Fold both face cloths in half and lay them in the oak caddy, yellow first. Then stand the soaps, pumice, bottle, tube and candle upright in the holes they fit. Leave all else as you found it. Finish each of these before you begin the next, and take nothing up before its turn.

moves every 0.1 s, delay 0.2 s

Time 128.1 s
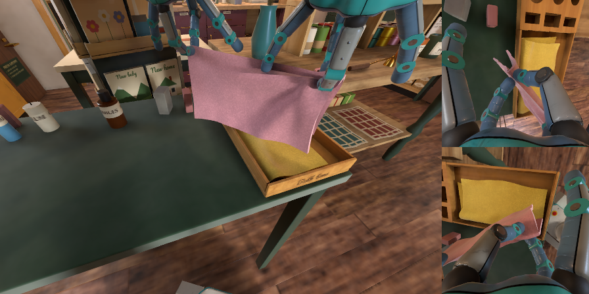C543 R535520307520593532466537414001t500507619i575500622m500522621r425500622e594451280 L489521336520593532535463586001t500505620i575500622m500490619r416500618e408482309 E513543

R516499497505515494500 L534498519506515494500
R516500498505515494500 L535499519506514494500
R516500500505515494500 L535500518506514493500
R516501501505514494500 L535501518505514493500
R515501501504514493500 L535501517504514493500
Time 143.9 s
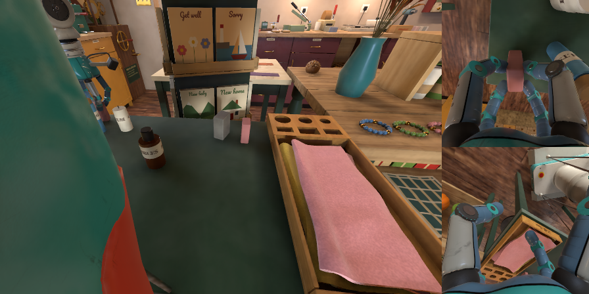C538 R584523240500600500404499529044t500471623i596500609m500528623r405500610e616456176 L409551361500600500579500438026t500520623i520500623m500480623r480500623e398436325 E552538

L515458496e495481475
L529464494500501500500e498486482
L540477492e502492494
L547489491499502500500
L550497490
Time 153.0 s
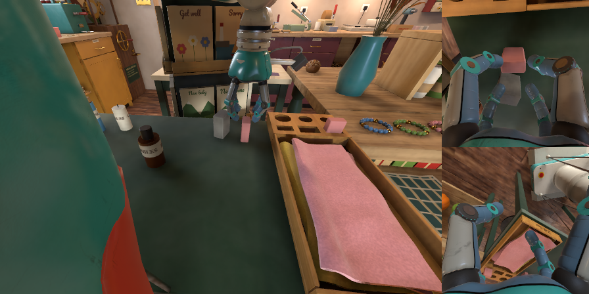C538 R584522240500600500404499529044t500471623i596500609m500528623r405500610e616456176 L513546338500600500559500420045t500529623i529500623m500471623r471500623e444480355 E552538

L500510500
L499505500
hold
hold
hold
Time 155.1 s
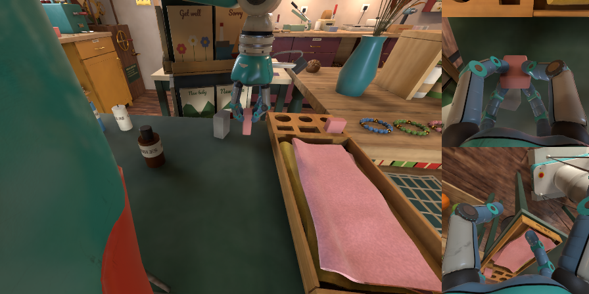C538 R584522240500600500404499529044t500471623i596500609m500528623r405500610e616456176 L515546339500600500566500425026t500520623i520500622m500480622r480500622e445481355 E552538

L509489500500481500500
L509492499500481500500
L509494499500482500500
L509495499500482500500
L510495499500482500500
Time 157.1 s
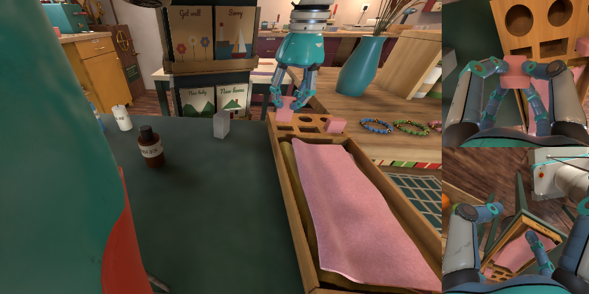C538 R584522240500600500404499529044t500471623i596500609m500528623r405500610e616456176 L536540339500600499585500552026t500520623i520500622m500480622r480500622e465485354 E552538

L502504500501494500500
L500501499500498500500
hold
hold
hold
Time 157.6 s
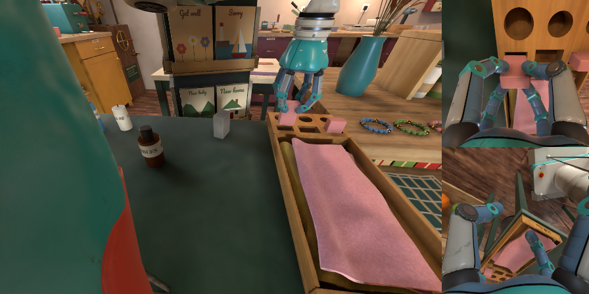C538 R584522240500600500404499529044t500471623i596500609m500528623r405500610e616456176 L538542339500600500577500564026t500520623i520500622m500480622r480500622e467487353 E552538

L500499500
L500501500
L500502499499499500500
L499502499
L500502499
L500503500500500499500
L500504500
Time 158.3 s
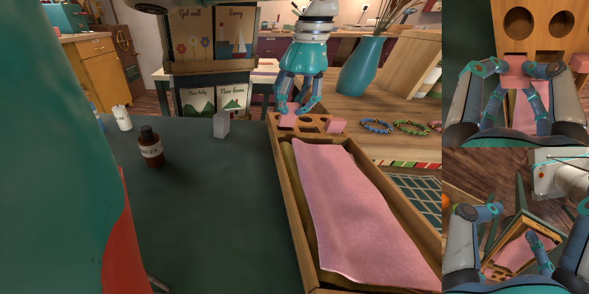C538 R584522240500600500404499529044t500471623i596500609m500528623r405500610e616456176 L538543339499600499576501564026t500520623i520500622m500480622r480500622e467488353 E552538

L499504500
L499504499
L499504499
L499504499
L500504500
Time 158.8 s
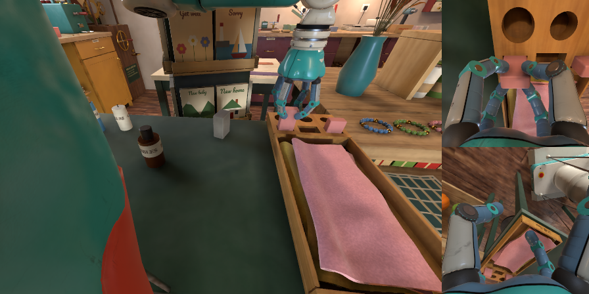C538 R584522240500600500404499529044t500471623i596500609m500528623r405500610e616456176 L538546339500600499577501564026t500520623i520500622m500480622r480500622e467489352 E552538

L500504500
L499504499
L499504499
L500504499
L500504500
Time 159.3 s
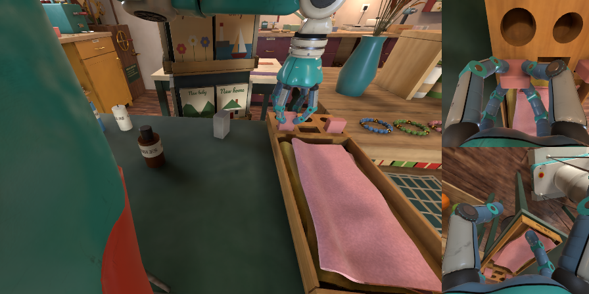C538 R584522240500600500404499529044t500471623i596500609m500528623r405500610e616456176 L538549339500600499577501564026t500520623i520500622m500480622r480500622e467490352 E552538

L499504500
L499503500
L499498499
hold
hold
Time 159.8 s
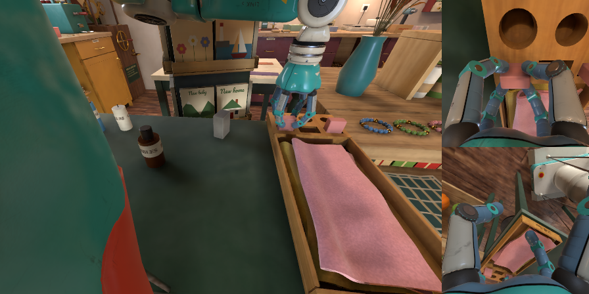C538 R584522240500600500404499529044t500471623i596500609m500528623r405500610e616456176 L538551339500600499577500564026t500520623i520500622m500480622r480500622e467492352 E552538

hold
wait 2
L499499500t500489495i483501492m500516493r516501493
L499500500t500495498i492500497m500507497r507500497
L499499500t500501500i501500500m500499500r499500500
L499497500t500502500i502500500m500498500r498500500
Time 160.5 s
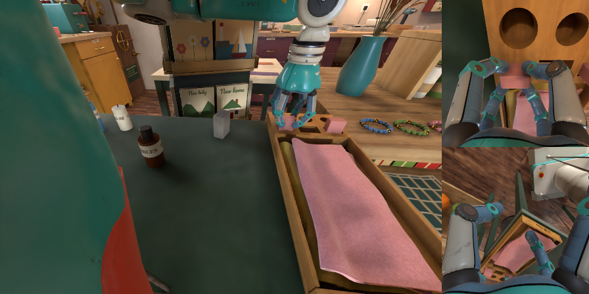C538 R584522240500600500404499529044t500471623i596500609m500528623r405500610e616456176 L538551339500600499577501564026t500520623i520500623m500480622r480500622e467492352 E552538

L497491500500501500500t500503500i503500500m500498500r498500500
L492485500500502500500t500503500i503500500m500497500r497500500
L480482501500505500500t500510500i510500500m500490500r490500500
L468483504500509500500t500517500i518500500m500482500r482500500
L460486506501511500500i515500500r485500500
L456490506501512500500m500490500r490500500
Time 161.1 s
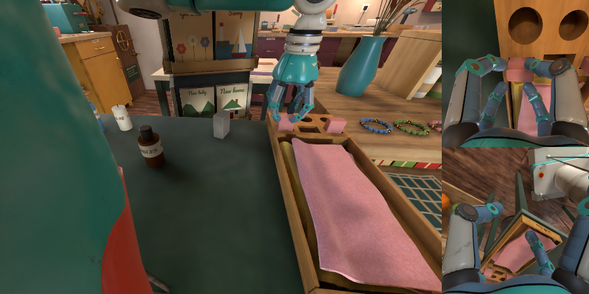C538 R584522240499600500404499529044t500471623i596500609m500528623r405500610e616456176 L534546339500600499579501561037t500526623i525500623m500475623r475500623e463489353 E552538

L455492506500512500500
L456493506500512500500
L459496505500511501500
L464498504500509501500
L474503503500507500500
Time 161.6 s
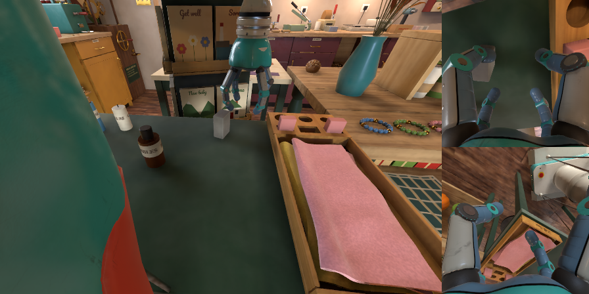C538 R584522240499600500404499529044t500471623i596500609m500528623r405500610e616456176 L511541342500600500591500543067t500540623i540500623m500460623r460500623e440480355 E552538

L484506502500505500500
L493505501
L498501500
hold
hold
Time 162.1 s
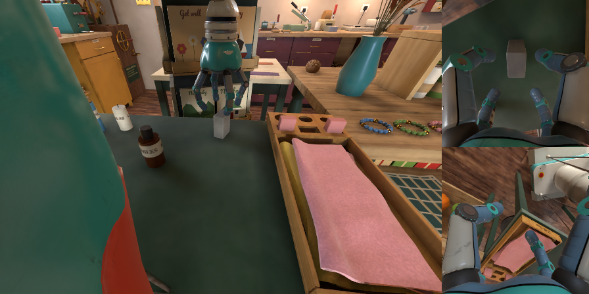C538 R584522240500600500404499529044t500471623i596500609m500528623r405500610e616456176 L499543344500600500595500532067t500540623i540500623m500460623r460500623e429475353 E552538

L500503500t500495500i495500500m500505500r505500500
L501508500
L500512499t500495500i495500500
L500513500t500495500i495500500m500505500r505500500
L500511500501500499500t500495500i495500500m500505500r504500500
L500509500t500495500i495500500r505500500
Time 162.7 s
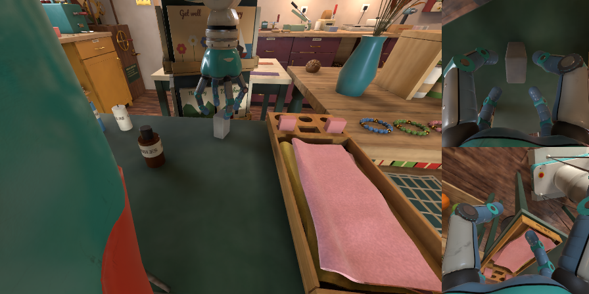C538 R584522240500600500404499529044t500471623i596500609m500528623r405500610e616456176 L499547344500600500595501532059t500536623i536500623m500464623r464500623e429477353 E552538

L499505499t500495500i495500500m500504500r504500500
Lt500495500i495500500m500504500r504500500
Lt500495500i495500500m500504500r504500500
Lt500495500i495500500m500504500r504500500
Lt500501500i501500500m500504500r504500500
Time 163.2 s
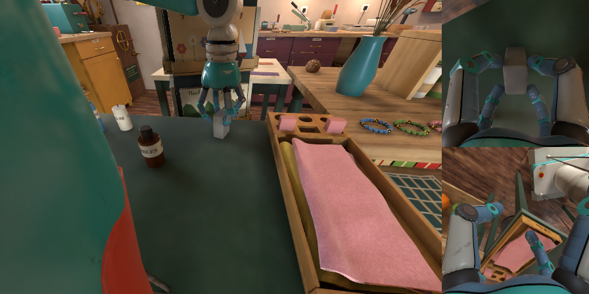C538 R584522240500600500404499529044t500471623i596500609m500528623r405500610e616456176 L499551344500600501595500532045t500528623i529500623m500470623r470500623e429480353 E552538

Lt500499500i499500500m500501500r501500500
L500497500t500493498i491500497m500507498r507500498
L500494500t500487495i482500493m500514494r514500494
L501488499500501500500t500485494i478500491m500520492r520500492
L502480499500502500500t500486494r518500492
L509470498500506500500m500518493r517500493
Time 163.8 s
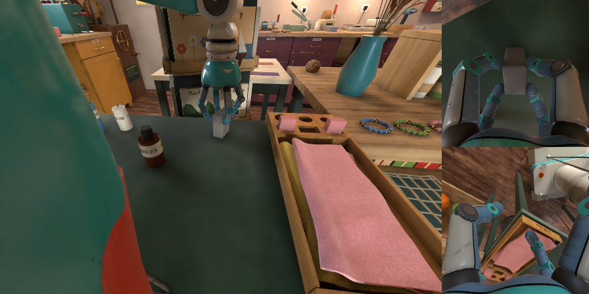C538 R584522240500600500404499529044t500471623i596500609m500528623r405500610e616456176 L499550344500600501595500532038t500525623i527500623m500473623r474500623e429479353 E552538

L517464497500511500500
L523470496500515500500
L526479495500518500500
L527487496500518501500
L527491496500518500500
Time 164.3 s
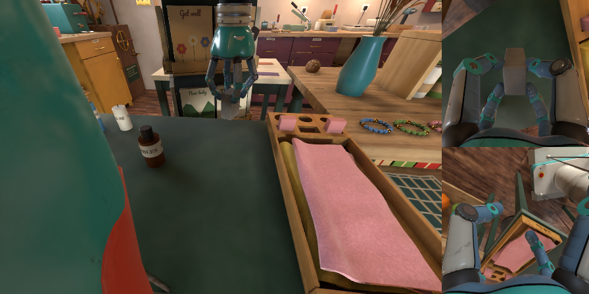C538 R584522240500600500404499529044t500471623i596500609m500528623r405500610e616456176 L506536343500600501599499517037t500525623i526500623m500474622r475500622e435475355 E552538

L528493495500518500500
L527494495500518500500
L527494496500518500500
L527494496500518500500
L527494496500518499500
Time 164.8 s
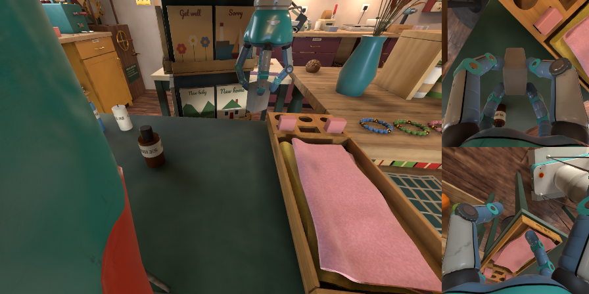C538 R584522240500600500404499529044t500471623i596500609m500528623r405500610e616456176 L521532341500600500598500482037t500525623i526500623m500474622r475500622e451478356 E552538

L527494496500518499500
L527494496501518500500
L527495495501518500500
L527498495500518500500
L526503496500517500500
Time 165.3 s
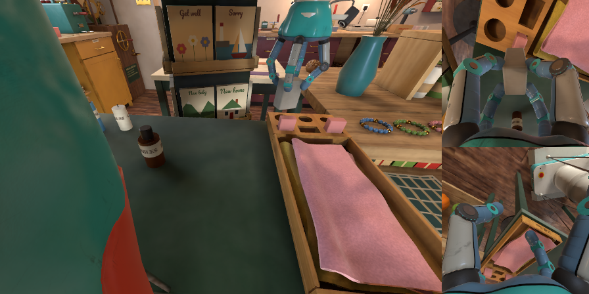C538 R584522240500600500404499529044t500471623i596500609m500528623r405500610e616456176 L537529340500600500586500450037t500525623i526500623m500474622r475500622e466479354 E552538

L524511496500516499500
L520519497500513499500
L512521498500508499500
L505519499
L501511499500501500500
